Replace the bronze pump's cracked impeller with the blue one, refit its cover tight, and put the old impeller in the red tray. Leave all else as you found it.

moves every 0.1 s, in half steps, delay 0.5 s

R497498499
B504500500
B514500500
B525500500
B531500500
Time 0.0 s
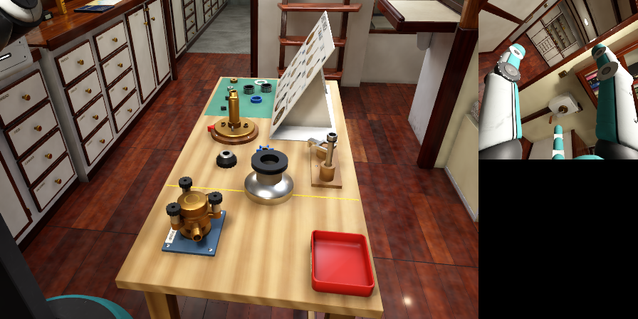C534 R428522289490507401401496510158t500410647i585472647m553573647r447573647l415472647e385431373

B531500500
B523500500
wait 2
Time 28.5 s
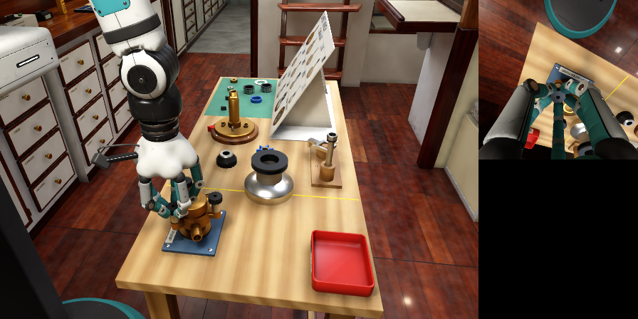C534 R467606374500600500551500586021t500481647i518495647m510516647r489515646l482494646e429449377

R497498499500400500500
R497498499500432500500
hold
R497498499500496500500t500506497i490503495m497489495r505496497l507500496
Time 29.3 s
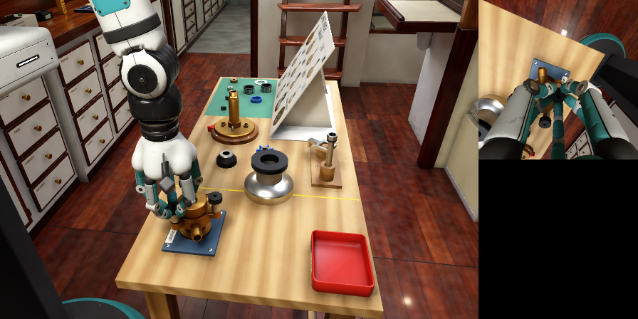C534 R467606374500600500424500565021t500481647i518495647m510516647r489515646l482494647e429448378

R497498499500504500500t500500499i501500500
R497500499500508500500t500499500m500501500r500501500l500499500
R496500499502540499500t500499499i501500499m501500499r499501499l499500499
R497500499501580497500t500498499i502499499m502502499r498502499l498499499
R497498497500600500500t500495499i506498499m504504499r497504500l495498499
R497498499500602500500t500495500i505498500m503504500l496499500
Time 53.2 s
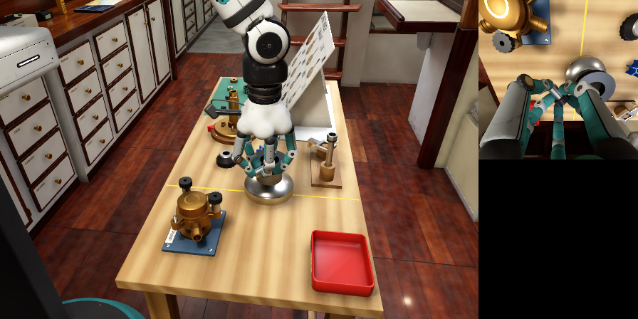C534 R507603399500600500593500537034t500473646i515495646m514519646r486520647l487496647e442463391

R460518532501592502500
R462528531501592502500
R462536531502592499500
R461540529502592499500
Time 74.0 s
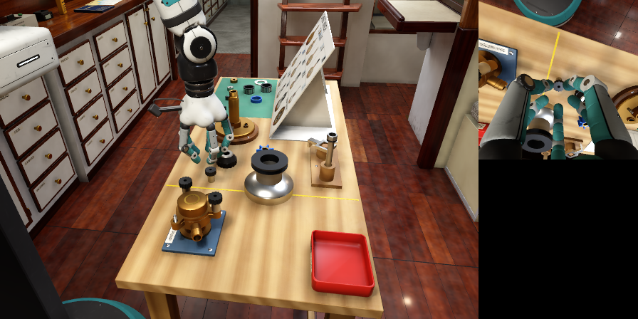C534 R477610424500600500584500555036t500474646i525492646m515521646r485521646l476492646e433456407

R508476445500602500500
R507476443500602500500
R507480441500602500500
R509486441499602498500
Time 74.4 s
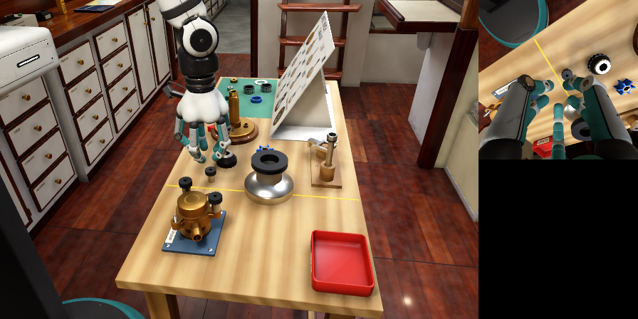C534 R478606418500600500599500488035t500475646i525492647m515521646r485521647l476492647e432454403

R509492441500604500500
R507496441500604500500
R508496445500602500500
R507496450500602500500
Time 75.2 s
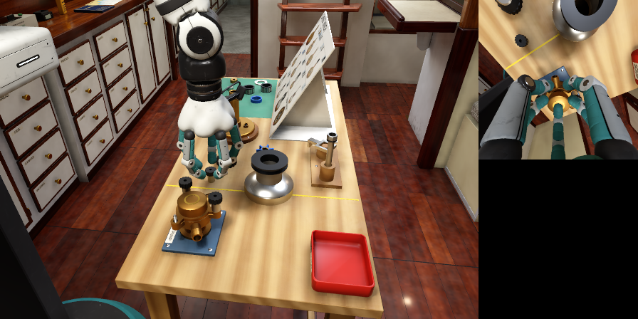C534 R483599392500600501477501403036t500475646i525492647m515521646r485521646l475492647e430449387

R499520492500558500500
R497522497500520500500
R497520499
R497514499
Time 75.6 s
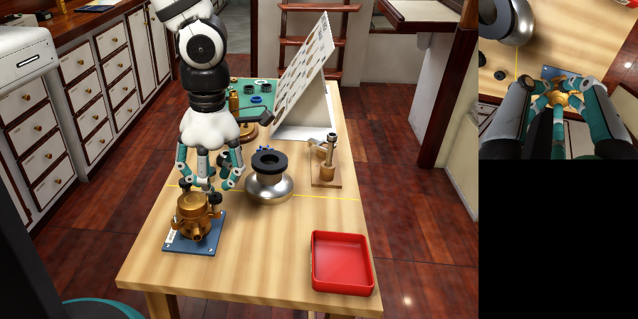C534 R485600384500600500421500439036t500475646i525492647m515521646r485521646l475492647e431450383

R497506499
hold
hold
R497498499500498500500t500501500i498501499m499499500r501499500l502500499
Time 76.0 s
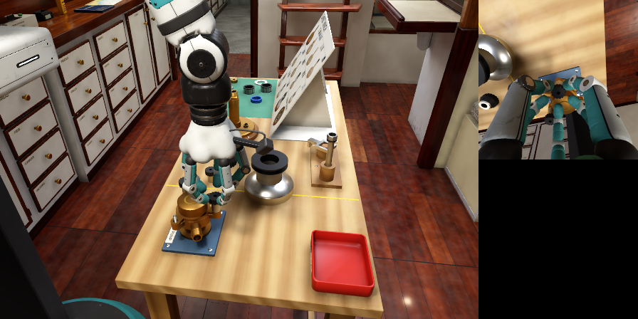C534 R485605382500600500402500481036t500475646i525492647m515521646r485521646l475492647e435454382

Rt500504500i494502499m497496500r503496500l505501499
R497498499500496500500i495502500l505501500
R497496499500486500500t500504500i496501500m497496500r503496500
R497496499500452500500t500504500i496501500m497496500r503496500l504501500
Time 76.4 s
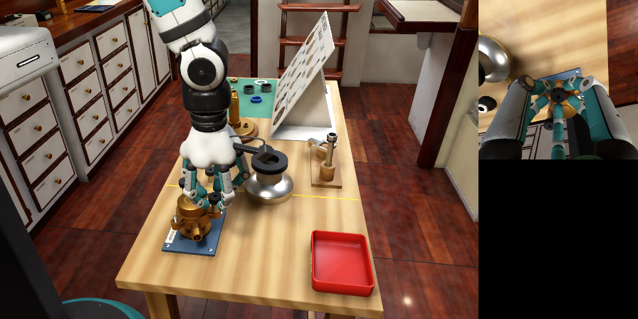C534 R485606382500600500402500481036t500475646i525492647m515521646r485521646l475492647e435455382

R497498499500416500500t500504500i495502500m497496500r503496500l505502500
R497498499500400500500t500499500m499500500r503496500l505502500
R497498499500396500500t500502499i497500498m498497498r502497498l502501498
R497500499500396500500t500507496i490502494m494491494r507492494l509504494
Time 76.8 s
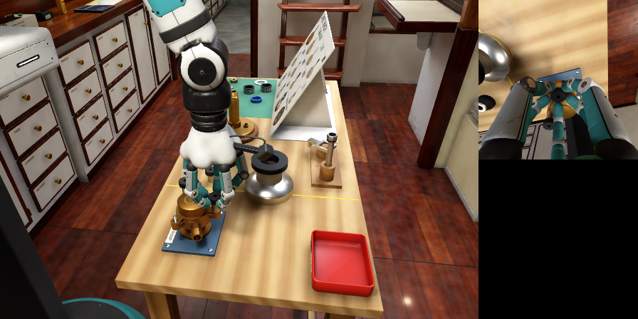C534 R485606382500600500402500478028t500478646i521493647m513518647r487518647l479493646e435455382

R497500499500396500500t500512494i483504490m490485490r510487490l515506490
R497498499502396499500t500513494i481505489m489484489r512485489l517507490
R497496499502396499500t500512494r511485490
R497496499500396500500
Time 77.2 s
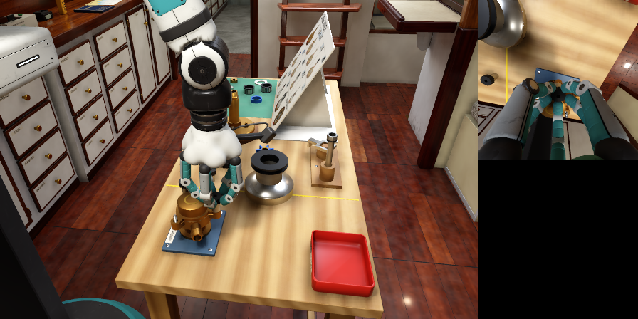C534 R485606382500600500434500425024t500479647i519495648m511517647r488516648l482493648e435454382

R498496501500396500500
R498496501500396500500
R497496499500396500500
R496496499500396500500
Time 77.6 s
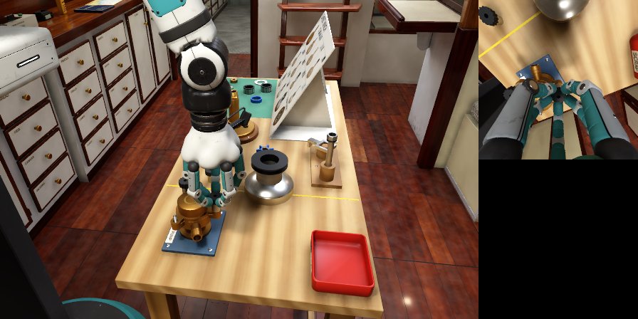C534 R485606382500600500508500400021t500482646i518496646m510515646r489515646l483494646e435454382

R497496499500396500500
R497496499500396500500i483503491
R496496499500398500500
R496496499500398500500
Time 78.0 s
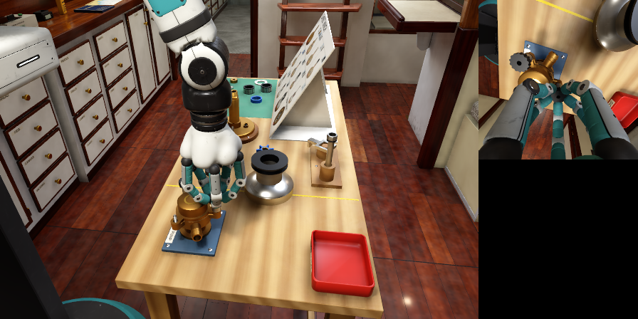C534 R485606382500600500577500436021t500482646i518496646m510516646r489515646l483493646e435454382

R496496499500396500500
R496496499500396500500
R496496499500396500500i483502491l516508491
R497496499500396500500
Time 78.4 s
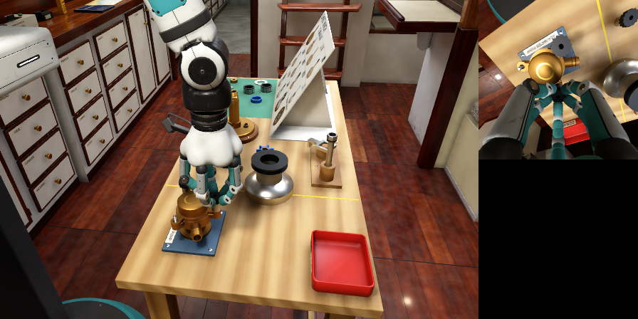C534 R485606382500600500599500510021t500482646i518496646m510516646r489515646l483493646e435454382

R497496499500396500500
R496496499500396500500
R496496499500396500500
R497496499500396500500
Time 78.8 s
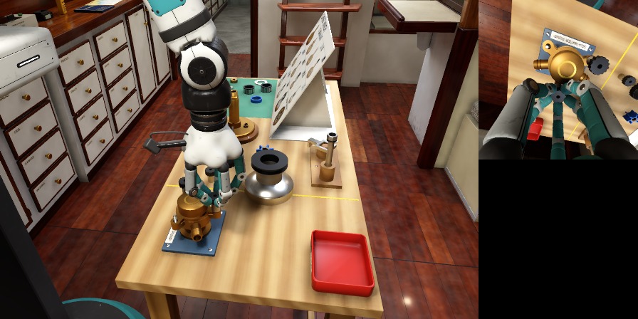C534 R485606382500600500555500584021t500482646i518496646m510515646r489515646l483493646e435454382

R497496499500396500500
R496496499500398500500
R497496499500428500500
R497496499500470500500
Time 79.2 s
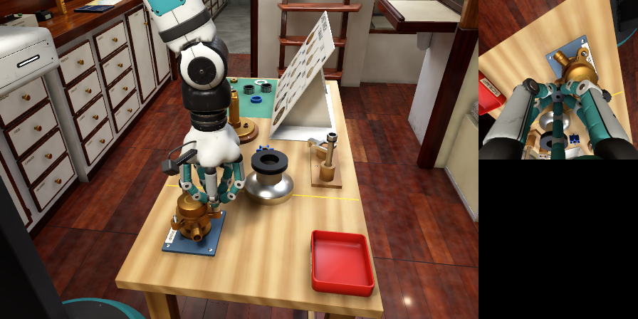C534 R485606382500600500488500599021t500482646i518495646m510515646r489515646l483493646e435454382

hold
Rt500512493m491485490l515509490
hold
hold
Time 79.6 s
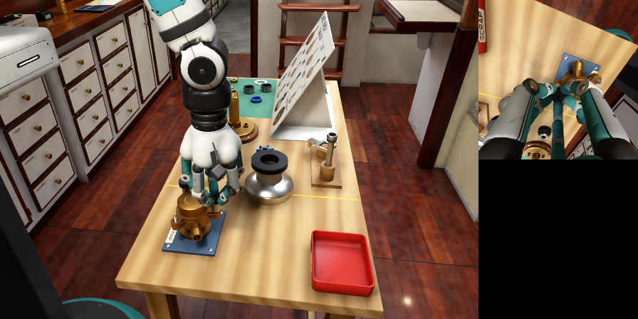C534 R485606382500600500423500564021t500481646i518495646m510515646r489515646l483493646e435454382

hold
R496494499
hold
hold
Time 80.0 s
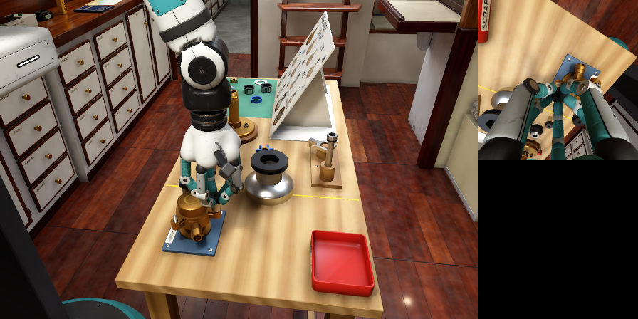C534 R485606382500600500419500559021t500481646i518495646m510515646r489515646l483494646e435454382

Rt500508496i488502494m493490494r506490494l510505494
R496496499500502500500t500502499i497501499m498498499r502498499l503501499
R496496499500504500500t500499500i501500500m500501500r500501500l499500500
R497496499500512500500m500501500r500501500
R497498499500548500500t500500499m500501499
R497498499500584500500t500500499i501500499m501501499r499501499l499500499
R497498499502600499500t500497499i503499499m502503499r497503499l497499499
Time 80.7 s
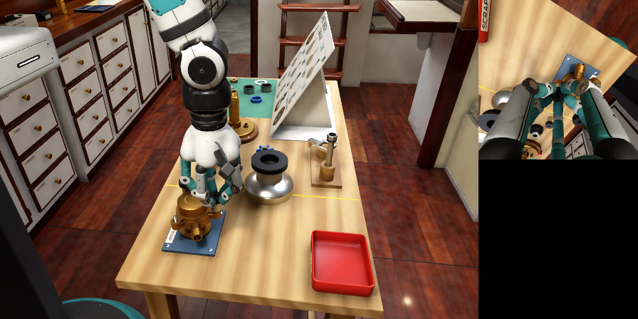C534 R485606382500600500419500559021t500481646i518495647m511515646r489515646l482494646e435454382

R497498499502604499500t500496500i504499500m502503500l497498500
R497498499500604500500t500497500i503499500r498502500l497498500
R497498499500604500500m501502501r499502501
R497498499500604500500i501499500l498500500
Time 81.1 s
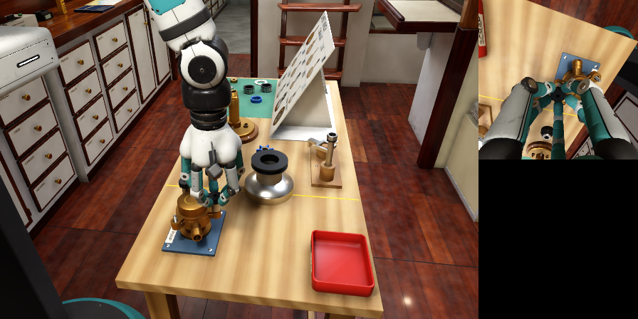C534 R485606382500600500437500578025t500479646i520494647m512516646r489516647l481494647e435454382

R497498499500604500500m501501500
R497498499500604500500m501501500
R497498499500604500500t500500501
R497498499500602500500
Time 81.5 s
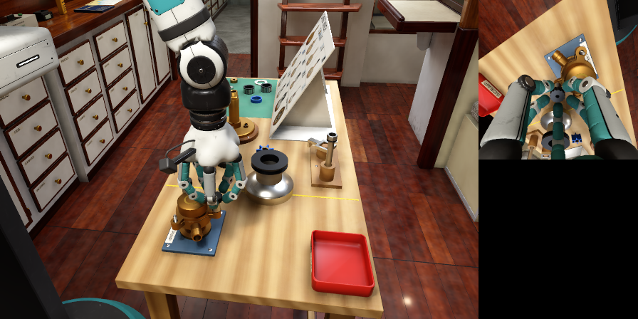C534 R485606382500600500511500599032t500475646i523493646m513519646r486519646l477492646e435454382

R499498498500602500500
R499498498502604499500
R497498499502604499500
R497498497500604500500
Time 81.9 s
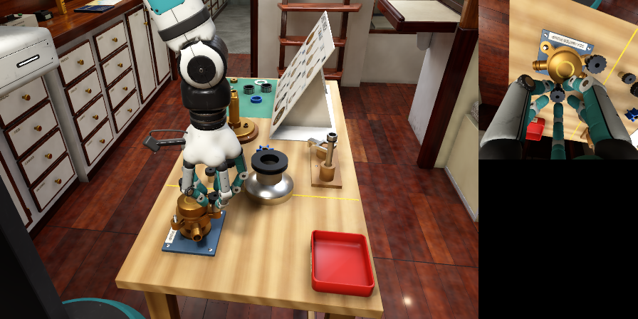C534 R485606382500600500579500561033t500475646i524492646m514520646r486520647l476492646e435454382

R497498499500604500500
R497498499500604500500
R497498499500604500500
R497498499500604500500
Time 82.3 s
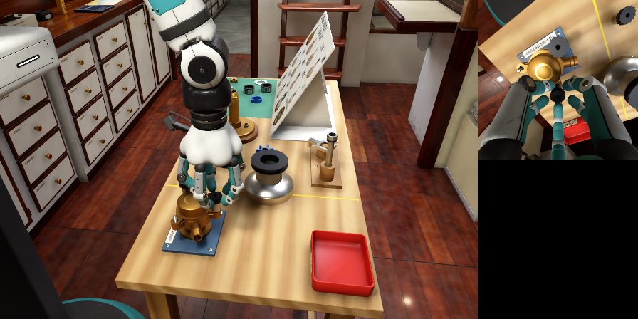C534 R485606382500600500597500477034t500475647i524492646m515520646r486520647l476492646e435454382

R497498499499602498500
R497498499499602498500
R497498499500604500500
R497498499500604500500
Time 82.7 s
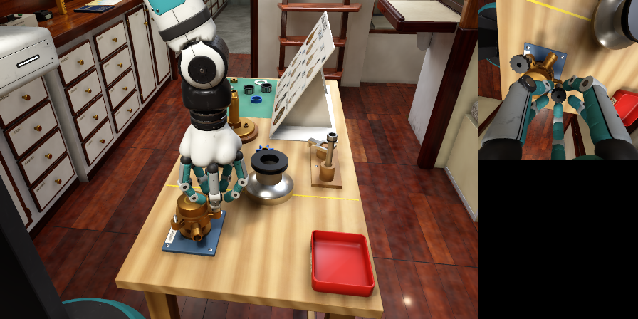C534 R485606382500600500560500420034t500475647i524492646m515520646r486520647l476492646e435454382

R497498499500604500500
R497498499502600499500
R497498499501568497500
R497498499500526500500
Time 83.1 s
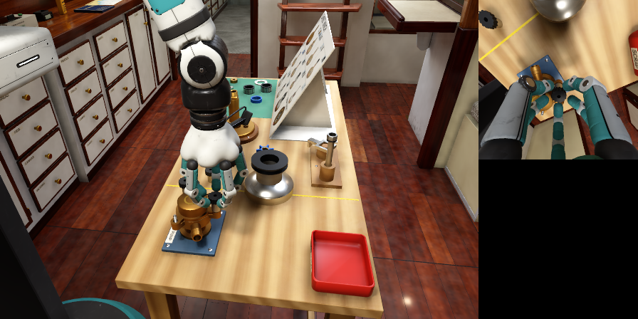C534 R485606382500600500475500403034t500475647i524492646m515520646r486520647l476492646e435454382

hold
hold
hold
hold
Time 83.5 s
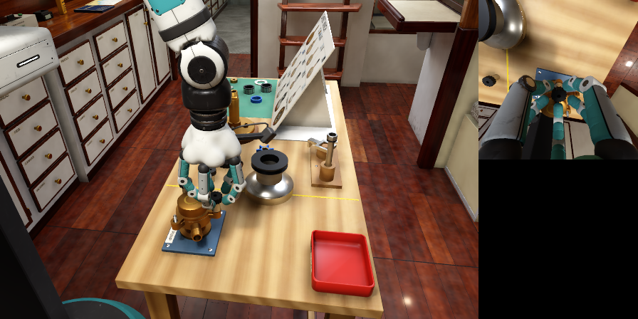C534 R485606382500600500421500438034t500475647i524492646m515520646r486520647l476492646e435454382

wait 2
R499500498t500503500i498501500m499498500r502498500l502501500
R499500496499498498500t500505500i496501500m498496500r503496500l504501500
R497500497499496498500t500505500i496501500r503496500
R497500499500488500500t500506500i495501500m497496500r503495500l504501500
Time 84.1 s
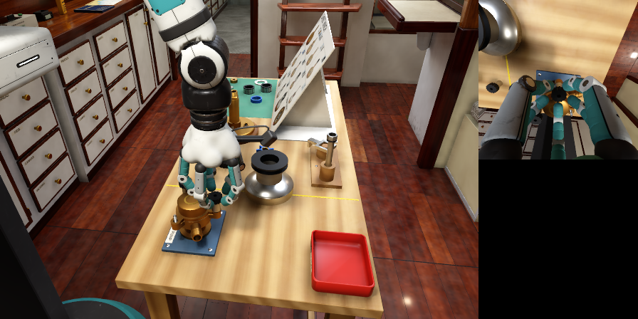C534 R485606382500600500418500442034t500475647i524492646m515520646r486520647l476492646e435454382

R497500499500452500500t500503500i495501500m497496500r503495500l504501500
R497498499500416500500t500500499i495502500r500499499l504501500
R497498499500400500500i499500500m500500499r501500499l504502500
R497500499500396500500t500505498i496501498m498497498r504496497l503501498
R497498499500396500500t500509497i491502495m495493496r508491495l506503496
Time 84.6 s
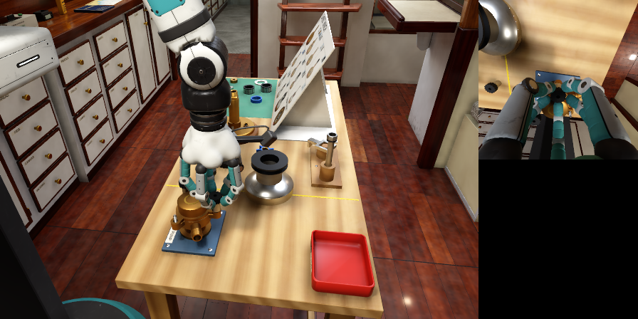C534 R485606382500600500420500440026t500479647i521493647m513517646r488517647l479493646e435454382

R497498499500396500500t500511496i487503493m493489494r510488493l510504494
R497498499500396500500i486503493m492488494r510488493l511504494
R497498499500396500500i487503493m493489493
R497498499500396500500r510489493
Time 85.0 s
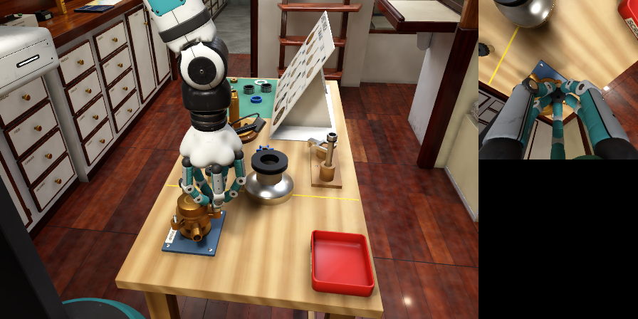C534 R485606382500600500471500404025t500479647i519494648m512517647r487516647l482493647e435454382

R497498499500396500500t500510495
R497498499500396500500
R497498499500396500500
R497498499500396500500
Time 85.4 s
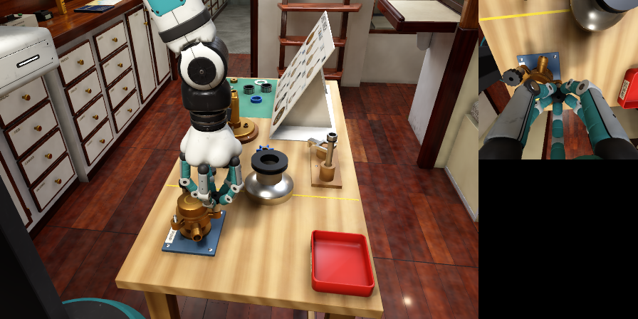C534 R485606382500600500548500412021t500482647i518495647m511516647r488514647l483494646e435454382

R497498499500398500500
R497498499500398500500i487502493r511490493l510505494
R497498499500396500500
R497498499500396500500
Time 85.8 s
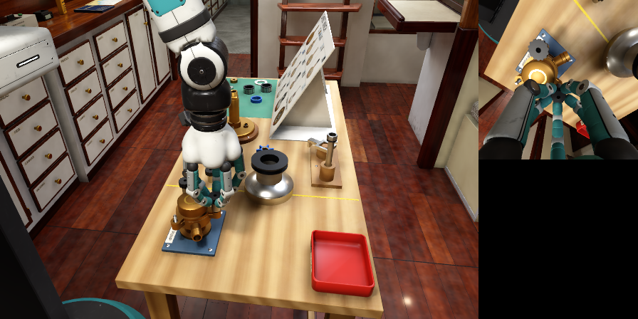C534 R485606382500600500596500473021t500482647i518495647m511516646r488514647l483494646e435454382

R497498499500396500500
R497498499500396500500
R497498499500396500500
R497498499500396500500
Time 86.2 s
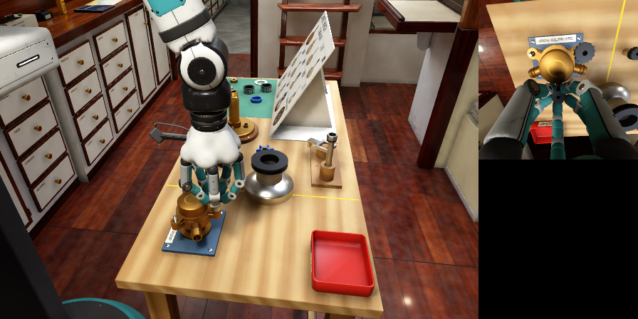C534 R485606382500600500587500549021t500482647i518495646m511516646r488514647l483494646e435454382

R497498499499396498500
R496496499499396498500
R496496499500396500500
R497498499500400500500
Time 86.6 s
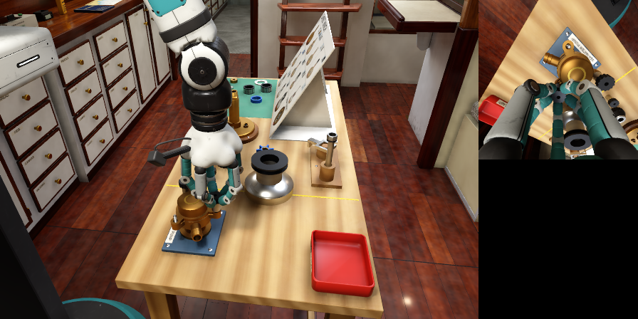C534 R485606382500600500526500597021t500482647i518495646m511515646r488515647l483494646e435454382

R497498499500432500500
R497498499500474500500
hold
R497498499500500500500
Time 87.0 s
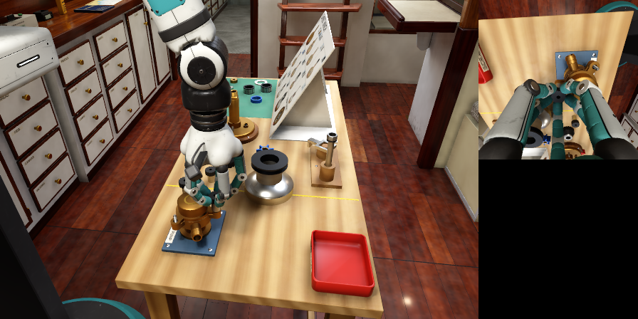C534 R485606382501600500449500586021t500482647i518494646m511515646r488515647l483494646e435454382

Rt500508496i488502494m494491495r510492494l508504496
Rt500503498i495501498m497496498r504496498l503502498
R497498499500502500500t500499500i501500500m500501500r499500500l499500500
R497498499500504500500
